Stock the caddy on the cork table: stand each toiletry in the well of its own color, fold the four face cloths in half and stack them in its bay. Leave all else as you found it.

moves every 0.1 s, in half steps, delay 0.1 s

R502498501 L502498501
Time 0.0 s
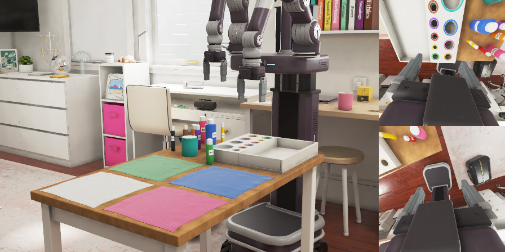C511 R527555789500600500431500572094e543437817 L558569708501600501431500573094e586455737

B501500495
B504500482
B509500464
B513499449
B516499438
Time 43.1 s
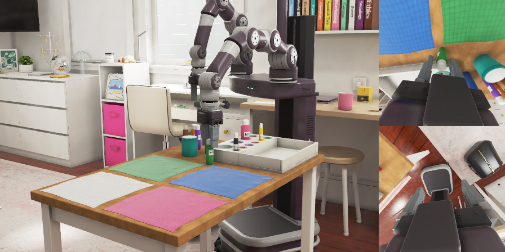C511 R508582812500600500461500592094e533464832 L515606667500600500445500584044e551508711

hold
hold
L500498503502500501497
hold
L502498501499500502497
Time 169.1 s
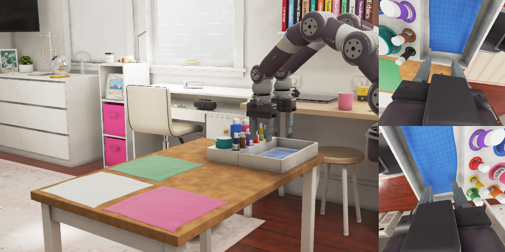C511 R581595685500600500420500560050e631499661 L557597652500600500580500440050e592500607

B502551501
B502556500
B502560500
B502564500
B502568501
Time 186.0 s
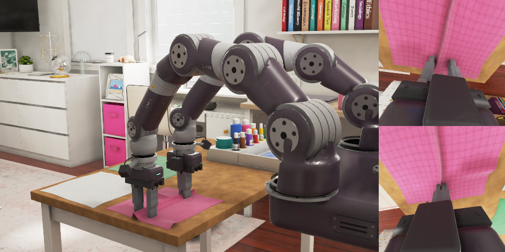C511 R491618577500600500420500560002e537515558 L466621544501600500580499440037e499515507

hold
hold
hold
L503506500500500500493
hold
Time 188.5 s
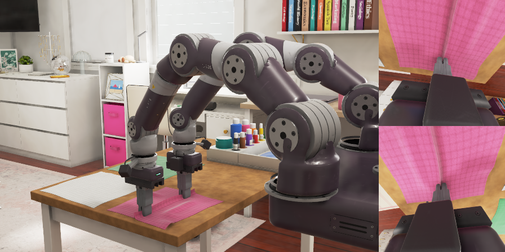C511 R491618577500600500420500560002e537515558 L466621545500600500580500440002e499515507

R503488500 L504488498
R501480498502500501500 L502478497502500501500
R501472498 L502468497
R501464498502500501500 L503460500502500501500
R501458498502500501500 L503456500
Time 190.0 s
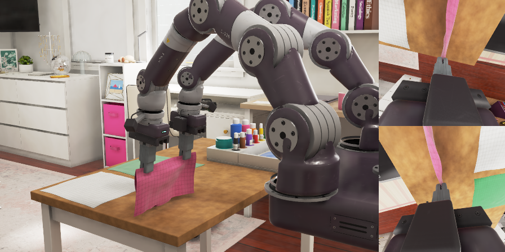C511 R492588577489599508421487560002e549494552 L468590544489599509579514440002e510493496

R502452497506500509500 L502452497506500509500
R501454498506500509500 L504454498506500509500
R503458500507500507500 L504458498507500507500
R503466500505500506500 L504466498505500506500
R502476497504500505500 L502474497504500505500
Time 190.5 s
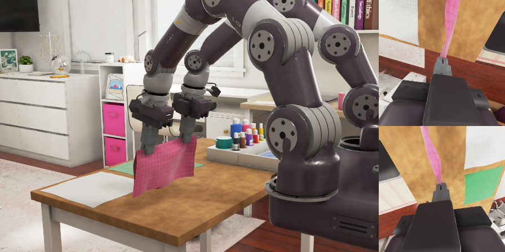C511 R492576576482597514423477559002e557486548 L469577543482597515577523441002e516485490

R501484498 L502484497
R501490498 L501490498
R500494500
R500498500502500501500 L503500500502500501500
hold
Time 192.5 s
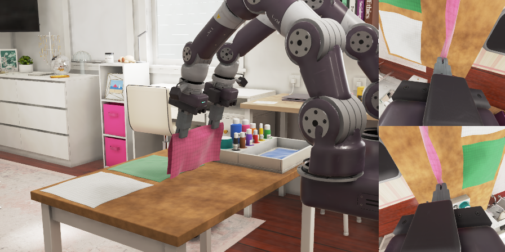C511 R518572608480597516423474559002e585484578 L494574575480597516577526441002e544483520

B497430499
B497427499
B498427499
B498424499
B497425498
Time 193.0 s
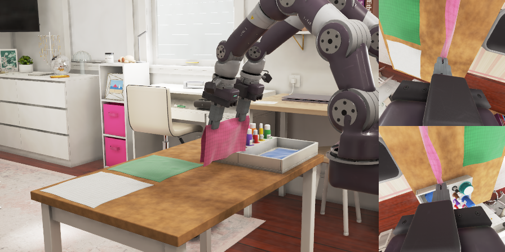C511 R542572638480597516424474559002e609484608 L519574605480597516576526441002e568483549

B497426498
B497429499
B498430499
B498433499
B498439499
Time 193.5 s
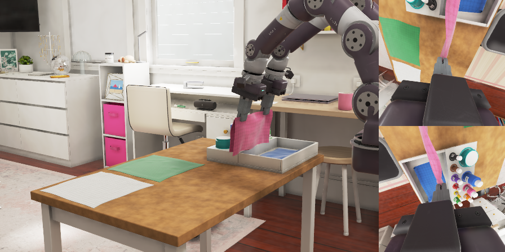C511 R567572667480597516424474560002e633484636 L543574634480597516576526440002e592483578

B498443500
B498448499
B498454499
B498460499
B499468500
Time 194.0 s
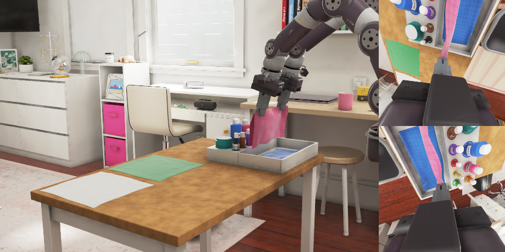C511 R583572686480597516424474560002e648484654 L559574653480597516576525440002e606483595

B499475500
B500483500
B500490500
hold
hold
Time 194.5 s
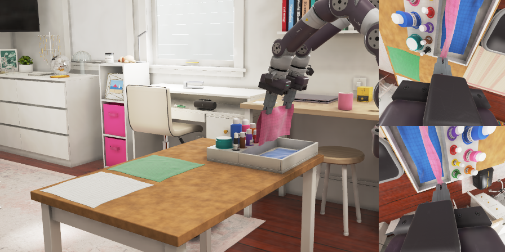C511 R589572694480597516424474560002e656484663 L565574661480597516576525440002e614483605

hold
hold
hold
hold
hold
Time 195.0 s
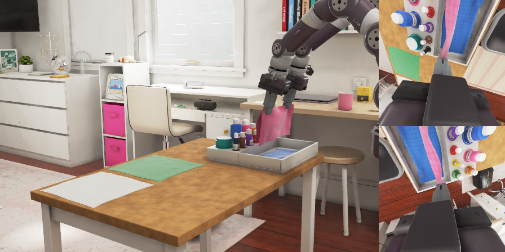C511 R589572694480597516424474560002e656484663 L565574661480597516576525440002e614483605

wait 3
R500502500 L500502500
R499504502 L499504502
R495506504 L495506504
R493508507 L493510507
R490512510 L489512509
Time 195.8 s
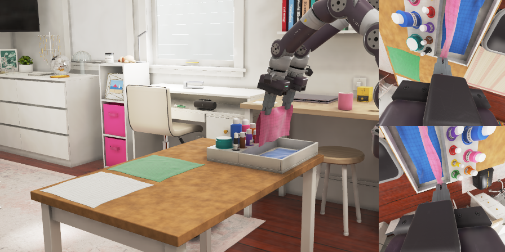C511 R588573694480597516424474560002e655484663 L564575661480597516576525440002e613484605

R486516512 L486514512
R482516514500498503500 L483516517502498501500
R480518518 L480520518
R479520519 L480520518500498503500
R480520518500498500500 L480520518
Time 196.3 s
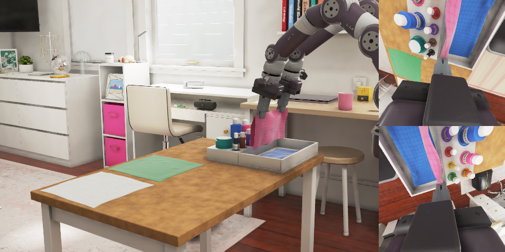C511 R583577698480597516424474559002e651488666 L559579665480597516577526441002e609488609

R484518516 L484518516
R486518512 L486516512500498500500
R493518507 L490516507
R495518504 L494518505
R499520502 L498520503
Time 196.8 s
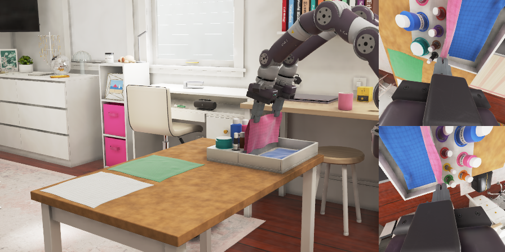C511 R579582702480597516423474558002e646494669 L555584669480597515577525442002e605493614

R500522500 L500522500
R501522498 L501522498
R502520497 L504520498
R506518495 L508518496502500501500
R510516493 L510516493
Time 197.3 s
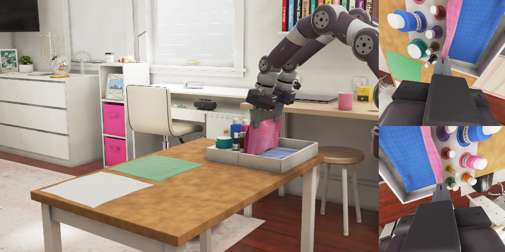C511 R579587702480597516423474559002e644496670 L555589669480597515577526442002e604495615

R514514490502500501500 L513514489
R515512489 L515514489
R515510489 L515512489
R515510489 L515512489500500503500
R515512489 L515512489
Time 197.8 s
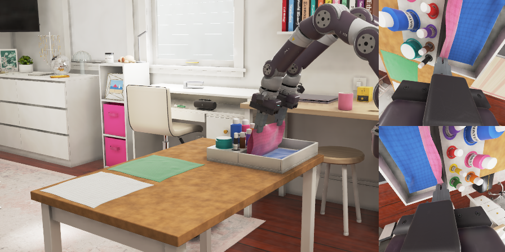C511 R583590699479596516423474558002e645495669 L559592666479596516577527442002e606494614

R515512489500500503500 L515512489
R515512489 L515512489
R515512489 L515512489502500501500
R515514489502500501500 L515512489
R515514489 L515514489
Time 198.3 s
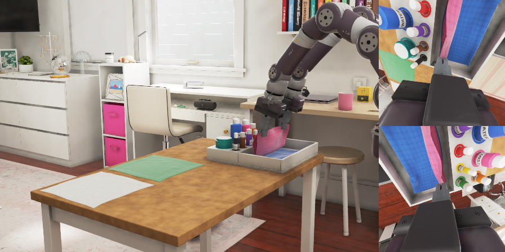C511 R586593697478596517424472558002e647494668 L562595664478596517577528442002e607493614

R516514487502500501500 L515514489502500501500
R516514487502500501500 L515516489
R516514487 L516516487502500501500
R515514489502500501500 L516516487
R515516489 L515514489500500503500
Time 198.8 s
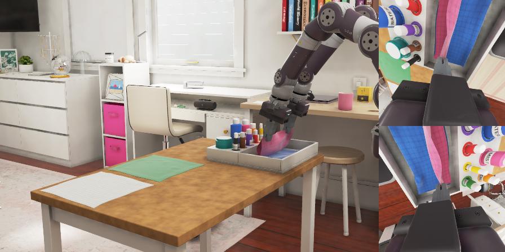C511 R590597694477596518424471558002e647493666 L566599661477596518576529442002e608493613

R514516488500500503500 L515514489500500503500
R516516487500500503500 L515516489
R516516487 L515516489502500501500
R515516489503500502500 L514516490503500502500
R514518490 L514518490
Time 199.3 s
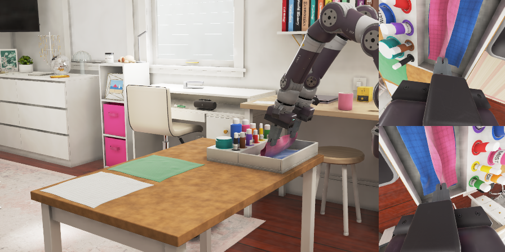C511 R594601691475595519424469558002e648494665 L570603658475595519576531443002e610494613

R514516490 L515518489
R513516489500500503500 L513518489500500503500
R513518489 L513518489502500504500
R514518490503500502500 L514518490
R513518489 L514518490
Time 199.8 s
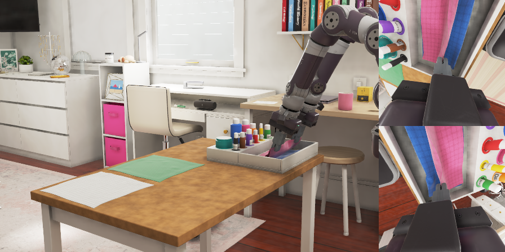C511 R596605689474595520425467557002e648495664 L573607656474594520575533443002e611496612

R513518489 L511516491502500501500
R511518491 L510516493
R510516493 L509516494
R509516494 L509518494
R508514496 L506516495
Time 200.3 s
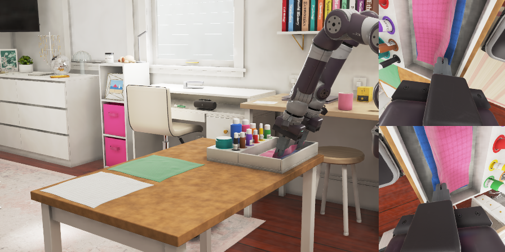C511 R599609687473594521425466557002e650498663 L575611654473594521575534443002e613499611

R506512495 L506512495
R505508496 L504506498
hold
hold
hold
R502502497500500503500 L502502497
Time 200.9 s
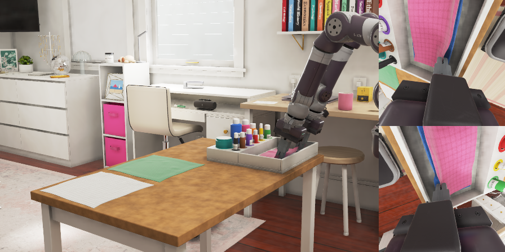C511 R600611686473594521425466557002e650500663 L576613654473594521575534443002e613501610

hold
R505500496 L505500496
R508500496500498500500 L506500495
hold
L504502498500500503500
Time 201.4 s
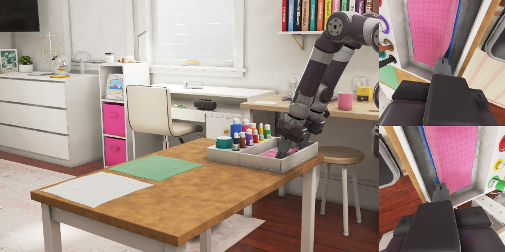C511 R600611686472594520425466556002e651500662 L576612653473594521575534443002e614500610

R501502498
hold
hold
hold
R501502498500500500514 L501502498500500500514
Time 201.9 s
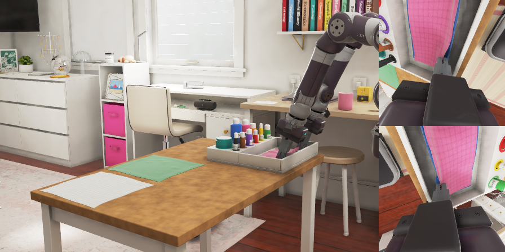C511 R600611686472594520425466556002e651500662 L577612653472594521575535443002e615501609

hold
hold
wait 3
R504498498 L504498498
R508494496 L506494495
R509492494 L510490493
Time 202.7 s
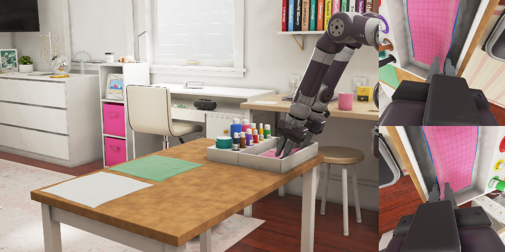C511 R601610685472594520425466556016e652499662 L577612653472594521575535443016e615500609

R511490491 L513490492501500498500
R511488491500502500500 L513490492500500497500
R510486493 L510486493
R510488493 L510486493498500499500
R510486493500500497500 L510488493
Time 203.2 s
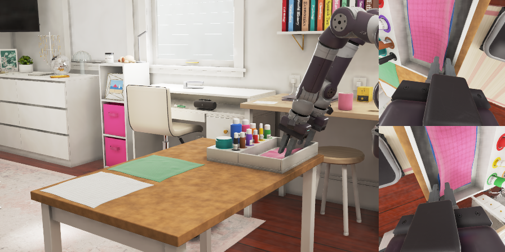C511 R603607684472594521425466557016e654496661 L579609651473594521575534443016e616497607

R510486493 L509486494498500499500
R507486493 L507486493
R506484495497500498500 L506484495498500496500
R504480498496500495500 L505480496496500495500
R499478502496500492500 L500478500495500494500
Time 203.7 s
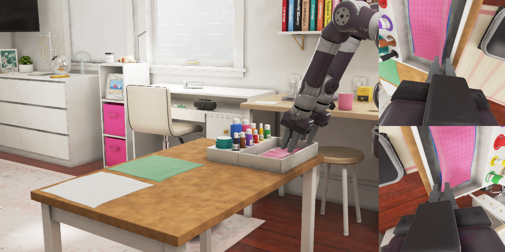C511 R605602682475595519425468558016e655490660 L581604649475595519576531443016e617491607

R496476502494500491540 L496476502493500493540
R494478505494500491540 L492476504493500490540
R487480508493500490540 L489480509493500490534
R477482515491500489513 L478482517491500489500
R469482522489500487500 L469482522490500486500
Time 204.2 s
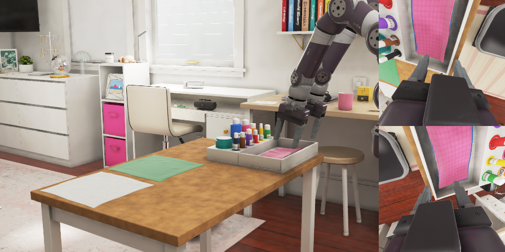C511 R603596684482597515423477559058e653487662 L579598651482597514578523441062e614487608

R464490526488500486500 L466488527489500485500
R463498528488500486500 L465496529490500486500
R466504527489500487500 L464504526491500489500
R467506526493500490500 L465506525493500490500
R473506520496500492500 L472506519493500493500
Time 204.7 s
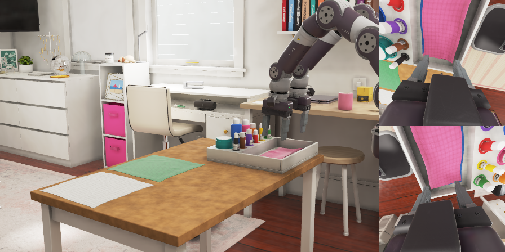C511 R593594691495600503421494561062e644495669 L570596658496600504580506440062e604494615

R478506517496500495500 L480506515495500494500
R485504511497500498500 L486504510
R493504507498500499500 L491502506498500499500
hold
R500500500500500500500
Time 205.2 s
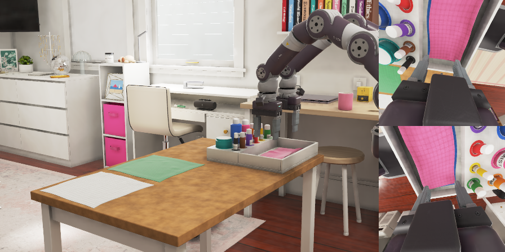C511 R589595695499600500420499561062e641499672 L565596662500600500580500440062e601499618

R501500498 L503502500
hold
hold
B500506500
B501516500
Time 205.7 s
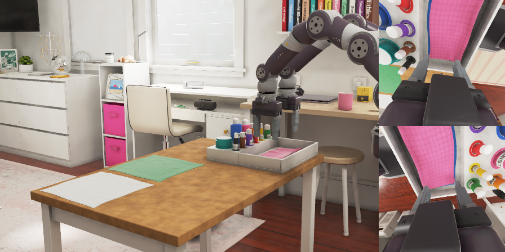C511 R589595694499600500420500561062e640499671 L565596661500600500580500440062e601499618

B501529501
B501540501
L496502495501500498500 B501550501
B502557501
B502564502
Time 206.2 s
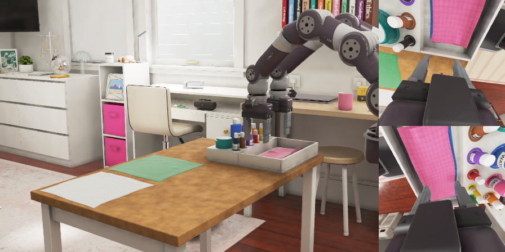C511 R574595677499600500420499560062e626499655 L551596644501600500580500440062e587499601

B502568502
B502569502
B502568502
B502565502
B502560502
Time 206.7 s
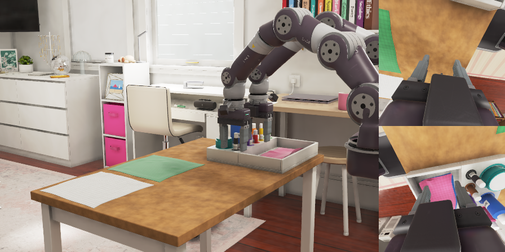C511 R551595649500600500420499560062e604499627 L528596616501600500580500440062e564499573

B502552501
B501543501
B501533501
B500522501
B501510500
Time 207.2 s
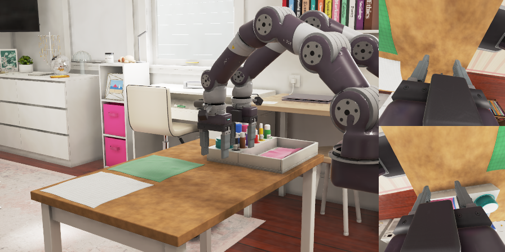C511 R538594633500600500420499559062e592499612 L515596600501600500581500441062e552499558

B505502500
B514500500
B526501500
B537501501
B546502501
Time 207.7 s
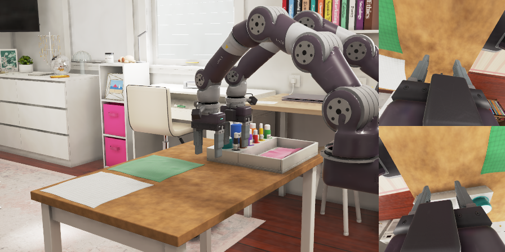C511 R530594637499600500420499559062e582500616 L507596604500600500581500441062e543499562

B553502501
B559503500
B564503501
L501502498 B565503501
B564502501
